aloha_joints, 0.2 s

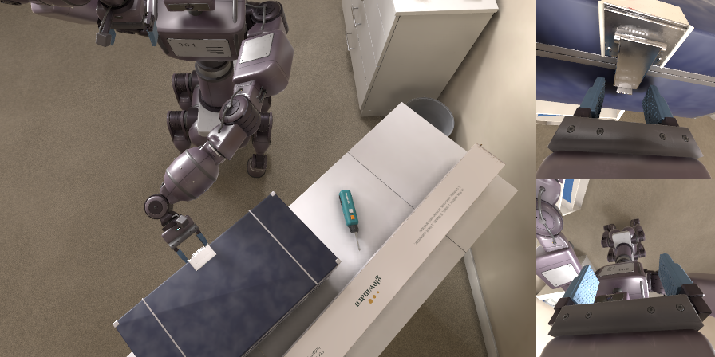R joints 160 65 -89 99 -38 105 -107, 449 -97 555, 0 0 -100, 0 -100 0, 94. L joints 111 15 -103 44 -137 84 -72, 885 36 160, 69 63 -34, 68 -73 2, 60. Torso joints 176. Camera 1157 242 1306, -41 0 -91, -2 100 0
[1.940, 0.261, -1.793, 0.774, -2.398, 1.474, -1.250, 0.64, 2.787, 1.141, -1.545, 1.732, -0.657, 1.840, -1.874, 1.00, 0.176]

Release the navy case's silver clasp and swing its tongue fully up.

[1.933, 0.258, -1.795, 0.739, -2.399, 1.447, -1.266, 0.64, 2.787, 1.141, -1.545, 1.732, -0.657, 1.840, -1.874, 1.00, 0.176]
